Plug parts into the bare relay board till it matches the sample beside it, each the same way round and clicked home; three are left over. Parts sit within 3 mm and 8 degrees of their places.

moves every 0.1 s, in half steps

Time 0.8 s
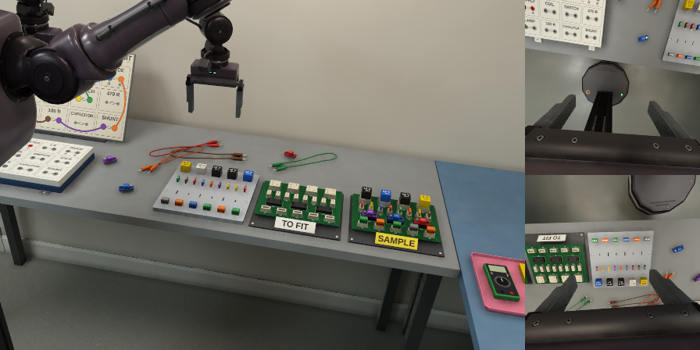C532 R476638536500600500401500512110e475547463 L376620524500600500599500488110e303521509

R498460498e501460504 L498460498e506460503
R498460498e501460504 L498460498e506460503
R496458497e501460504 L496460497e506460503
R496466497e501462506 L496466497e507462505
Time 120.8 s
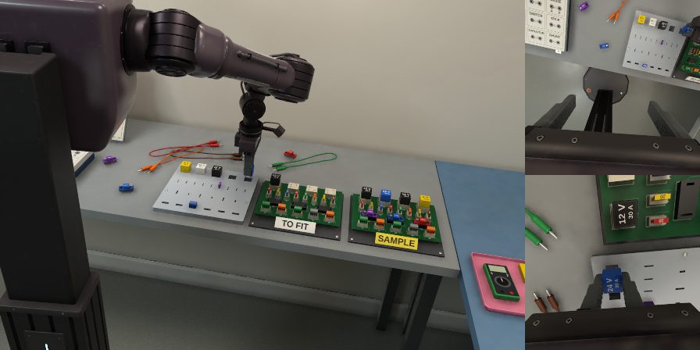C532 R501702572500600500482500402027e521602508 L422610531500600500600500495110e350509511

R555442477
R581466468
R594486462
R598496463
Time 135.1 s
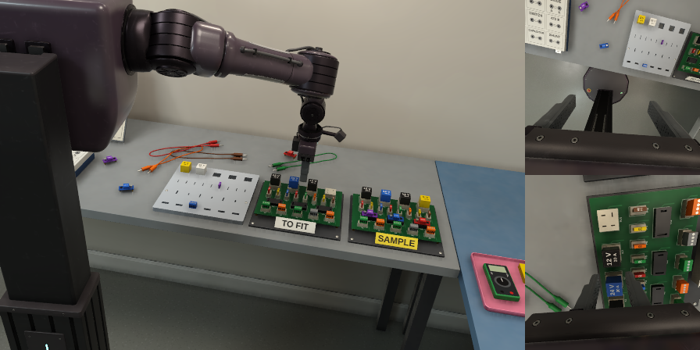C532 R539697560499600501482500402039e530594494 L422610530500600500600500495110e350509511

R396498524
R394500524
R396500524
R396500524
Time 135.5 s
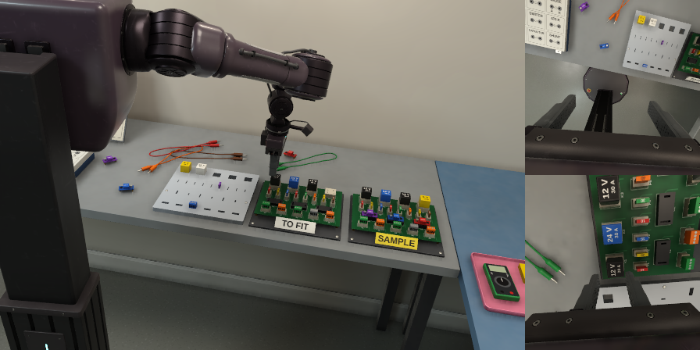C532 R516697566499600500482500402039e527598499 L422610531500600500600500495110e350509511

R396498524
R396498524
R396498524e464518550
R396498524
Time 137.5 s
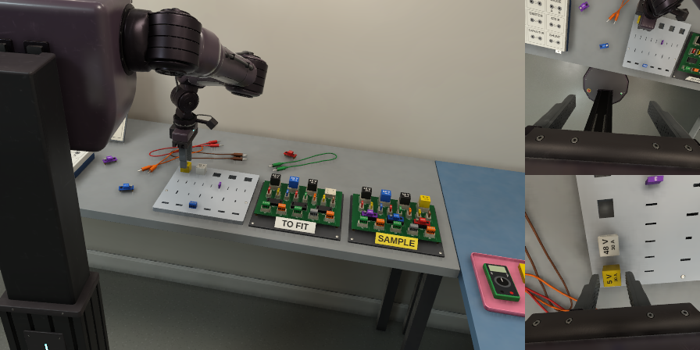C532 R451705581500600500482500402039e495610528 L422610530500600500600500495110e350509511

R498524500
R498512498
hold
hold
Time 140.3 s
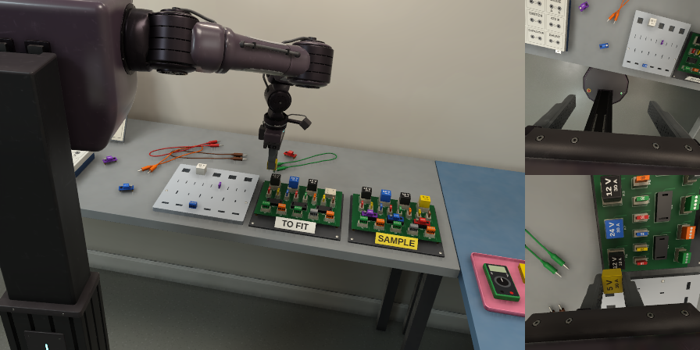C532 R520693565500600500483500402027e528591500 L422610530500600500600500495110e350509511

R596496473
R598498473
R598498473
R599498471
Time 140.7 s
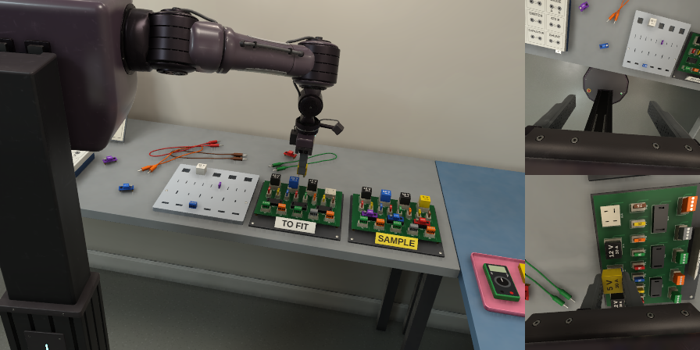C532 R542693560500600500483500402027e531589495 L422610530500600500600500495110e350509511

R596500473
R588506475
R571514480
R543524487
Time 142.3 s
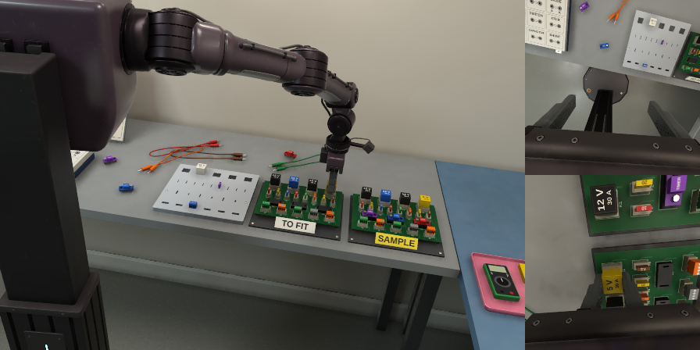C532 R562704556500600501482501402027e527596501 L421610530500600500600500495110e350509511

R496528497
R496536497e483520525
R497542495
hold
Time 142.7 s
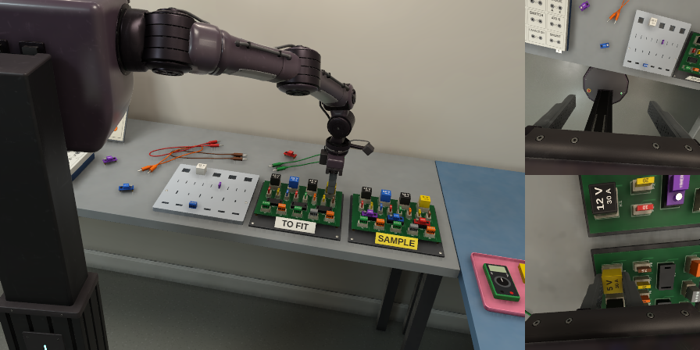C532 R562705556501600501482501402027e525597504 L420610530500600500600500495110e351509512

R497534495
R497516495
R497498495
R497494495
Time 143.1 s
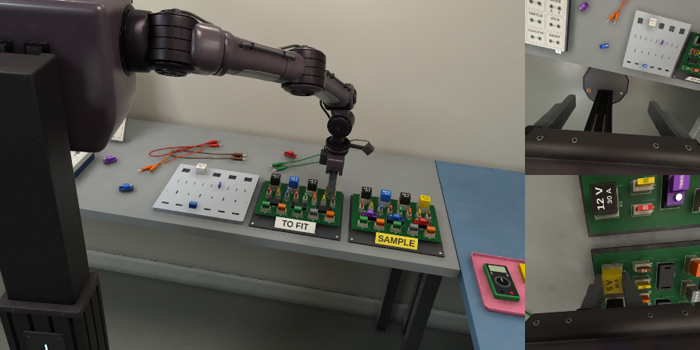C532 R562705556500600500482500402027e526596502 L422610531500600500600500495110e350509511

hold
R497494495500500500500
hold
hold
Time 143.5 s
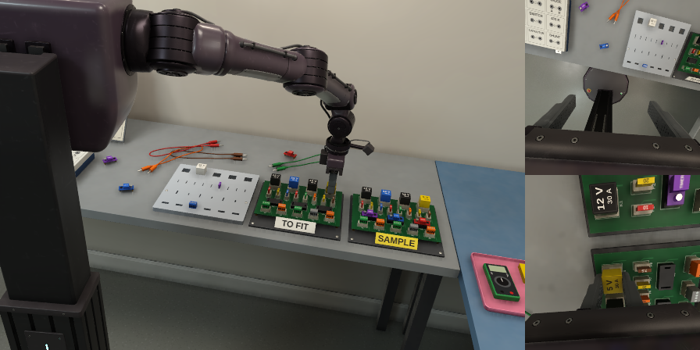C532 R562705556500600500482500402027e527596502 L422610531500600500600500495110e350509511

R496494497500500500512
hold
hold
hold
hold
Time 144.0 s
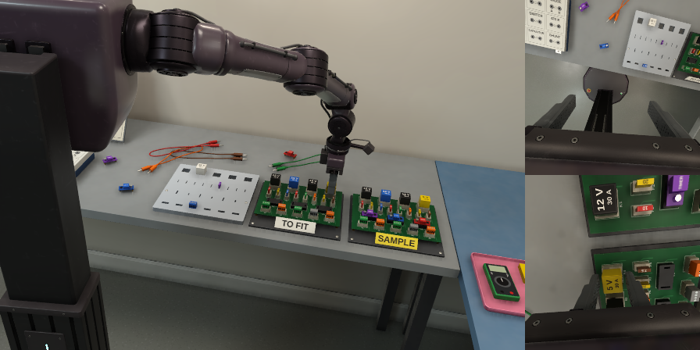C532 R562705556500600500482500402039e527595502 L422610530500600500600500495110e350509511

hold
R496496497
R496480497
R491466496500498500497
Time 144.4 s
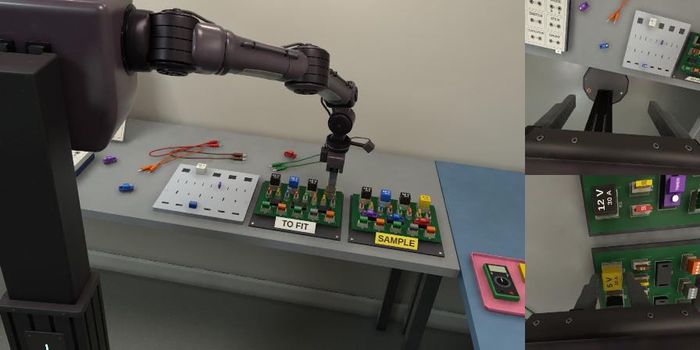C532 R562702556500600500483500402039e527595501 L422610531500600500600500495110e350509511

R462464497500486500500
R427472497500472500500
R403482497500458500500
R393492497500448500500
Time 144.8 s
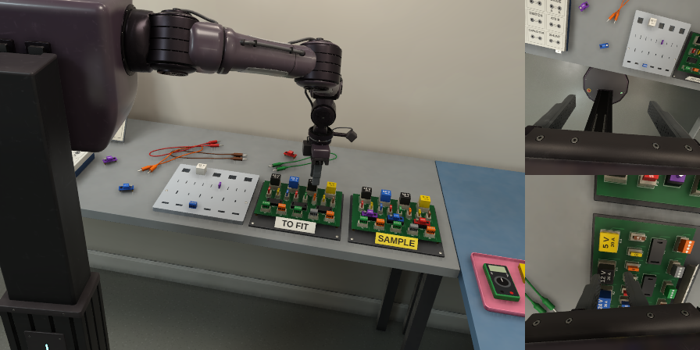C532 R546697555500600500507500400036e532589493 L422610530500600500600500495110e350509511

R389498498500440500500
R391500499500436502500
R396500500500434502500
R403498499500432500500
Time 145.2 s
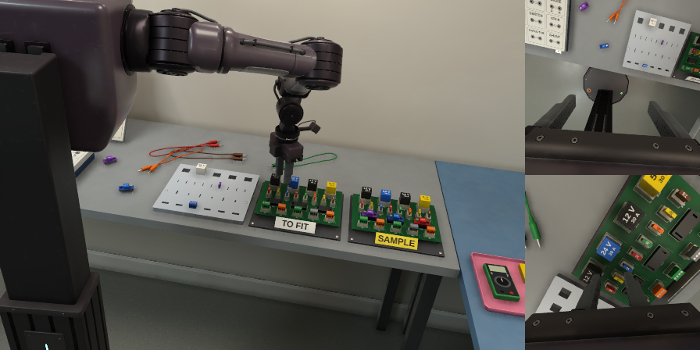C532 R523697555500600500554500416036e532588492 L422610531500600500600500495110e350509511

R407498497500432500500e492502523
R409498498500434500500e491500527
R411498498500434500500
R415498497500434500500
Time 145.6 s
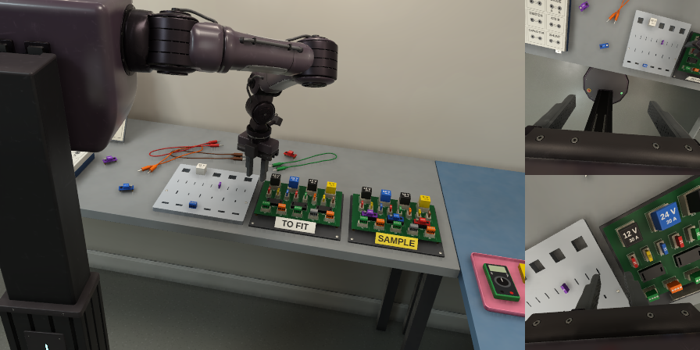C532 R503697555500600500588500453036e531589497 L422610530500600500600500495110e350509511

R417498499500434502500
R417500499500434502500
R417498499500432500500
R417498497500432500500
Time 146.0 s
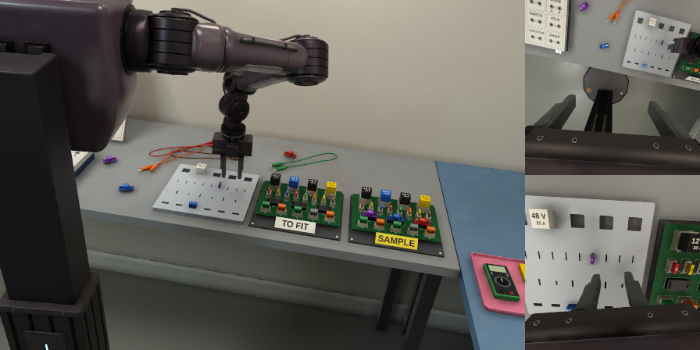C532 R485697555500600500600500503036e527591504 L422610530500600500600500495110e350509511

R417498497500434500500
R417498497500434500500
R417498499500434500500e464504552
R417500499500434500500
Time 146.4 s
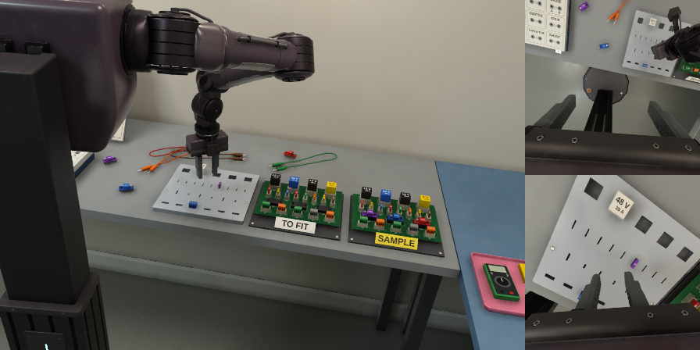C532 R468697554500600500586500551036e520593514 L422610530500600500600500495110e350509511

R413498499500434500500
R411498498500434500500
R409498498500432500500
R405498497500432500500
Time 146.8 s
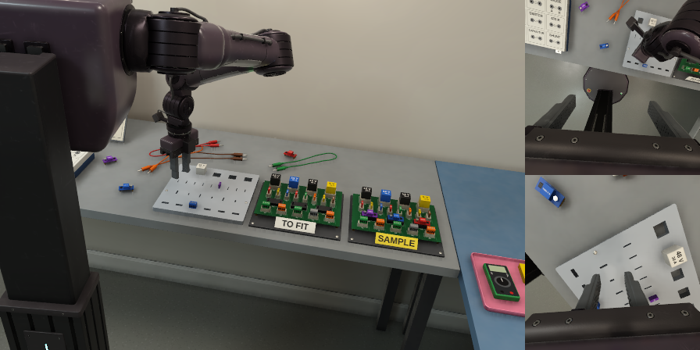C532 R448698554500600500549500587036e509595525 L422610530500600500600500495110e350509511

R399498498500434500500
R396498500500436500500
R392498499500438500500
R391500499502444500500
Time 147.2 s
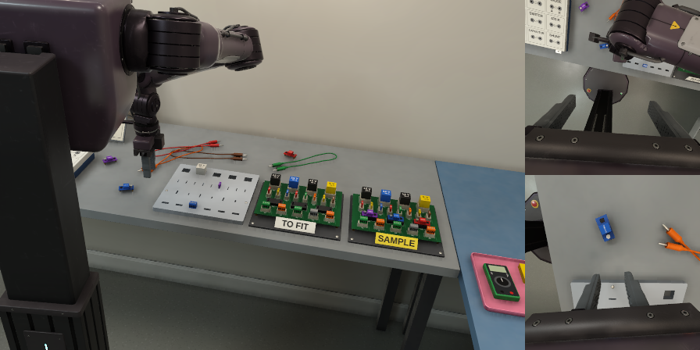C532 R425698554500600500503500600036e491596536 L422610530500600500600500495110e350509511

R399512498500454502500
R415524497500464502500
R450532497500478500500
R480532498
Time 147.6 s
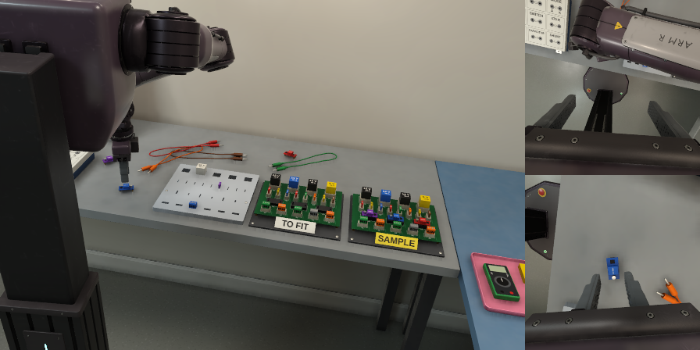C532 R410703554500600499480501598036e474599540 L421610530500600500600500495110e350509511

R496520499
hold
hold
hold
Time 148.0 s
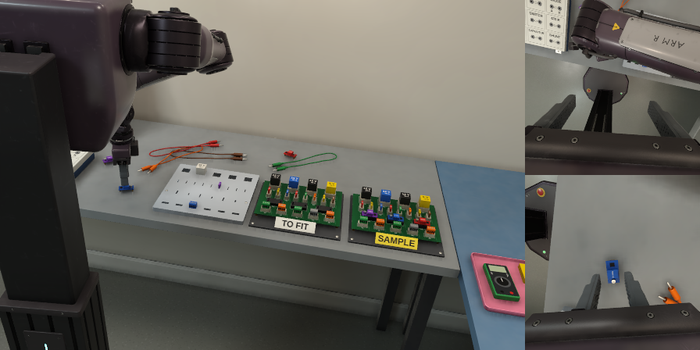C532 R410705554500600499480501598036e473601540 L422610530500600500600500495110e350509511

hold
hold
R500500498
hold
R502500498
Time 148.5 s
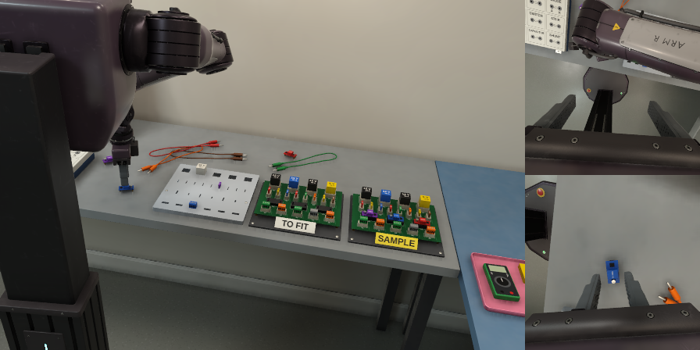C532 R410705554500600500480500598036e473601540 L421610530500600500600500495110e350509511

hold
hold
hold
R500512498
R500524498
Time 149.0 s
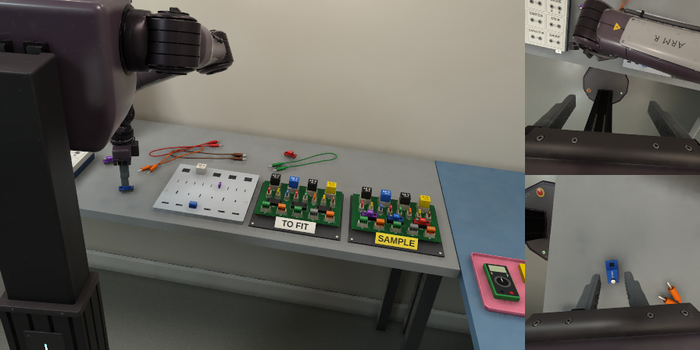C532 R410706554500600500480500598036e473601539 L421610530500600500600500495110e350509511

R500526498
R498520500502498500464
R498510498
hold
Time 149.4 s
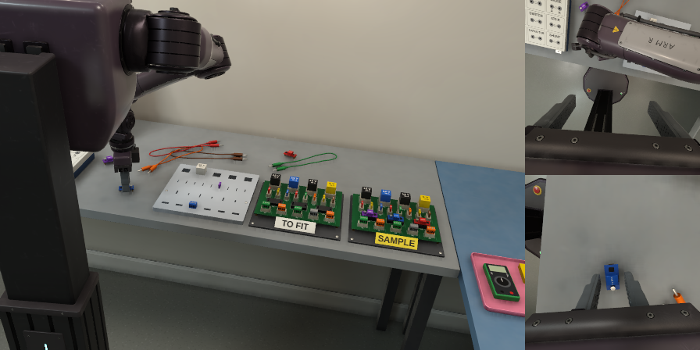C532 R410711554500600500480500598036e472603539 L421610531500600500600500495110e350509511

hold
hold
hold
R500496498
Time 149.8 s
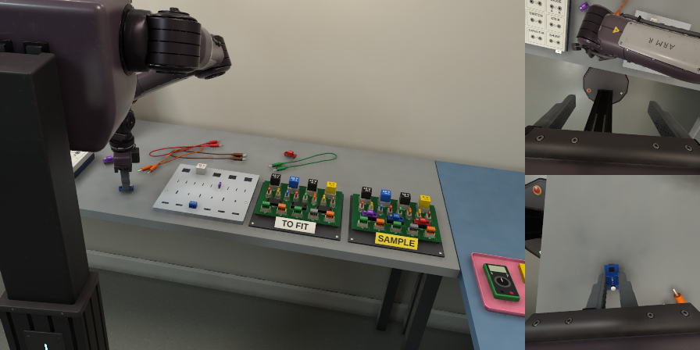C532 R410711554500600500480500598017e472603539 L421610530500600500600500495110e350509511

R500482498500502500500
R504466499
R519446495500508500500
R540436491500520500500
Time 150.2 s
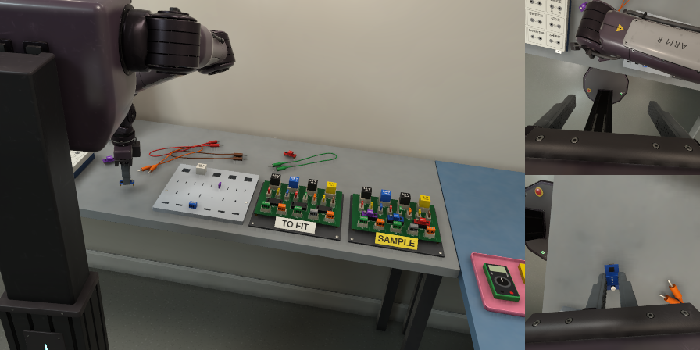C532 R412704554500600500483500598017e476600539 L421610531500600500600500495110e350509511

R569454488500538500500
R592480484498552500500
R599494483498562500500
R592498486500566500500
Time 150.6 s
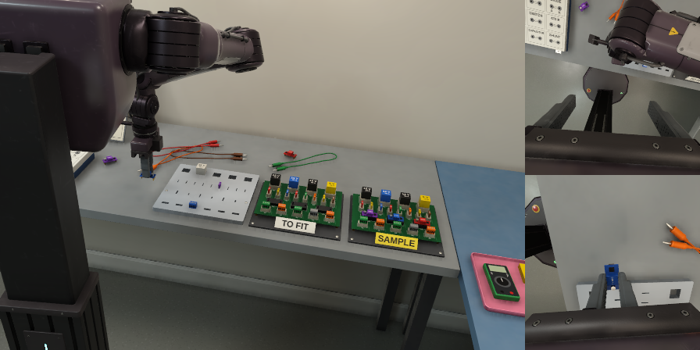C532 R430698551500600500519500598017e495597534 L422610530500600500600500495110e350509511

R584500487500566500500
R578500486500564498500e560492458
R574498487500564498500
R569498488500566500500
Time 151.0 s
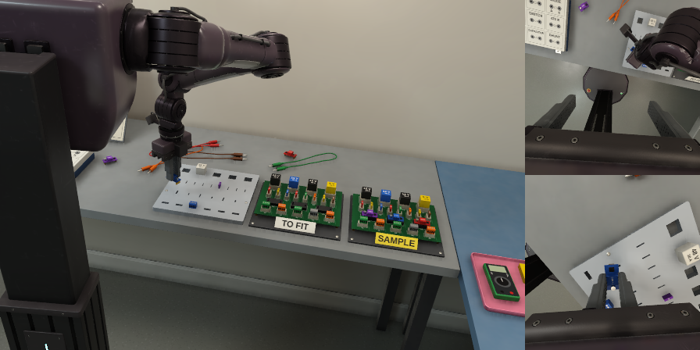C532 R448698549500600500564500577017e509596524 L422610530500600500600500495110e350509511

R569500488500566500500
R567500488500564500500
R565498489500564500500
R565498489500566500500
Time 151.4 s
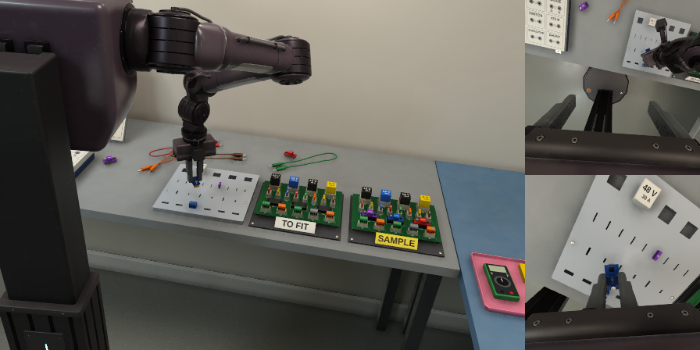C532 R463698547500600500593500537017e520595513 L422610530500600500600500495110e350509511

R563498491500566498500
R563498489500564498500
R563498489500564500500
R565498489500566500500
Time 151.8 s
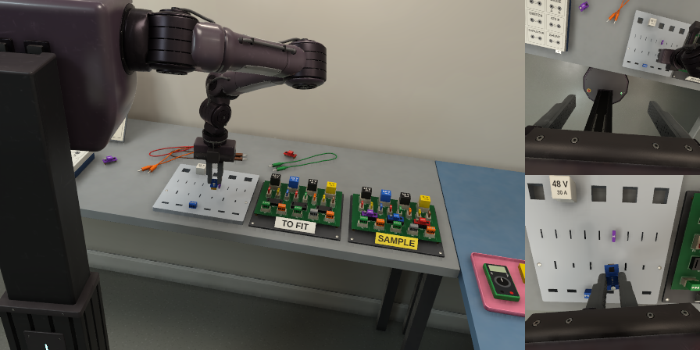C532 R478698545500600500599500488017e527593503 L422610530500600500600500495110e350509511

R565500489500566500500
R565500489500564500500
R565498487500564500500
R567498488500566500500
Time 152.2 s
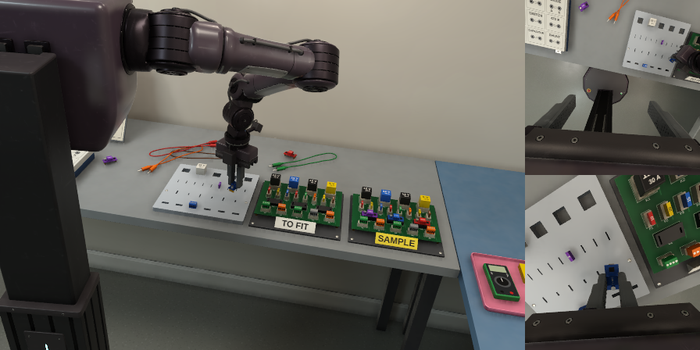C532 R493698544500600500581500441017e532590493 L422610530500600500600500495110e350509511

R569498488500566500500
R571498488500564500500
R575498487500564498500
R580498486500566498500
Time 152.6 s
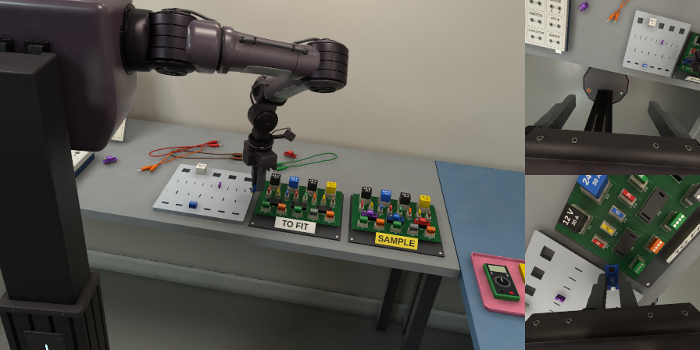C532 R509698541500600500543500410017e534587485 L422610530500600500600500495110e350509511

R586498485500566500500
R592498486500564500500
R590502486500556500500
R582508486500546500500
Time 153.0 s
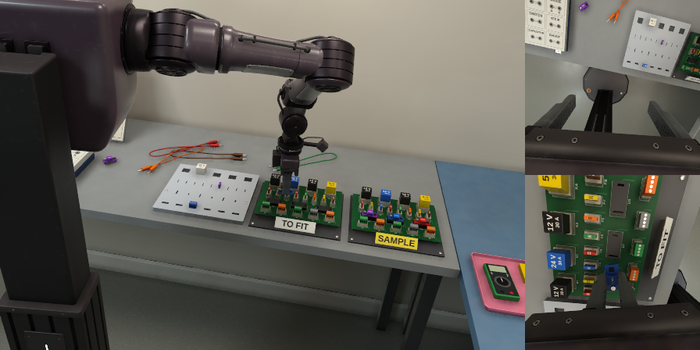C532 R529698539499600500496500400017e536584479 L422610530500600500600500495110e350509511

R554516492500528498500
R527520495500512498500
R507514495
R498504498
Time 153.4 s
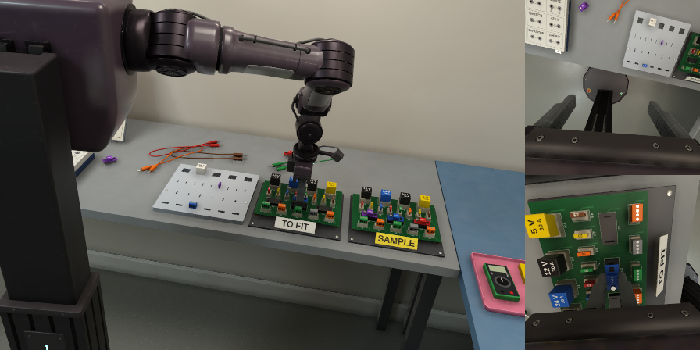C532 R537702538500600500483500402017e535585480 L422610531500600500600500495110e350509511

R496498499500500500500
hold
R498498498
R496504497
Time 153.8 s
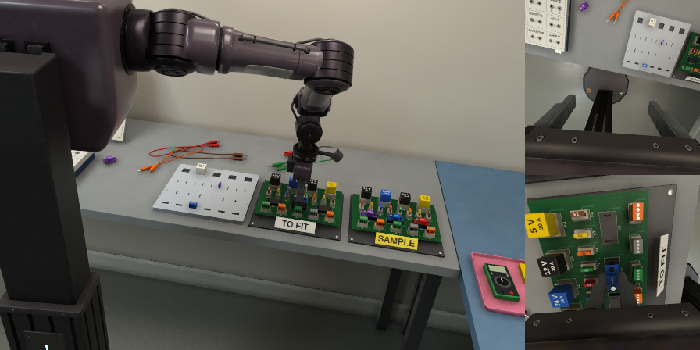C532 R537702538500600500483500402017e535585480 L422610530500600500600500495110e350509511

R496510497
R496510499e498502512
R496510497
R498514500
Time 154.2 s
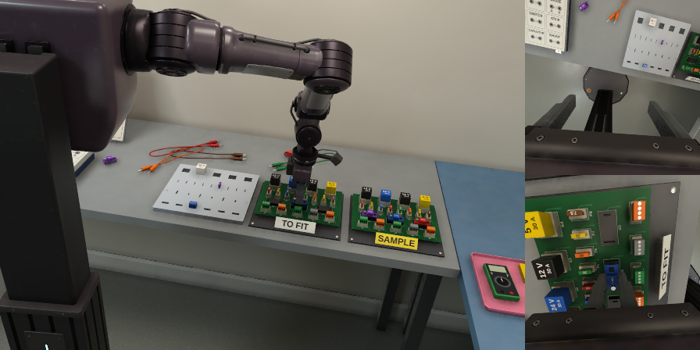C532 R537705538500600500482500402017e535586482 L422610530500600500600500495110e350509511

R496522497
R496530497
R496538497
hold
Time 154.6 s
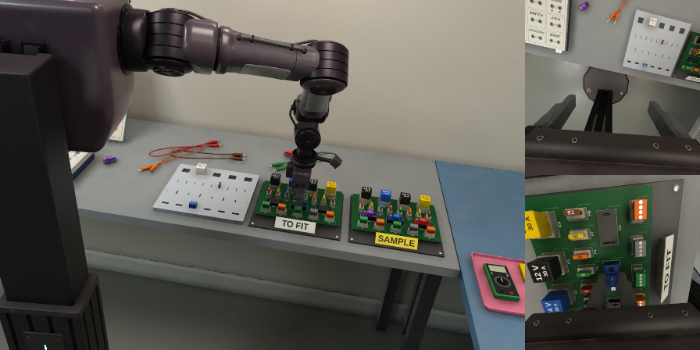C532 R537707538500600500482501402017e535587483 L421610530500600500600500495110e350509512

hold
R496512497
R496498497
R496496497
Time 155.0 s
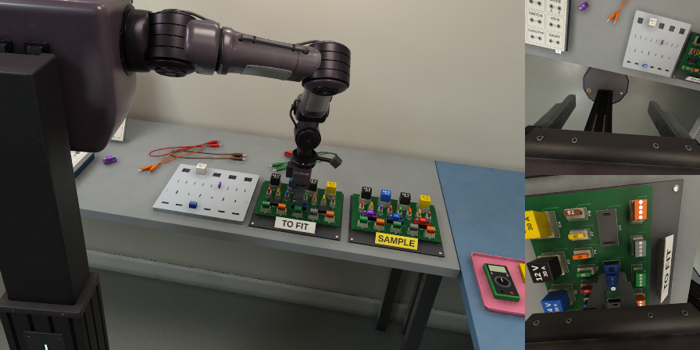C532 R537707538500600500482500402017e535587482 L422610531500600500600500495110e351509512

R496494497
hold
R496494499
R496496497500500500500
hold
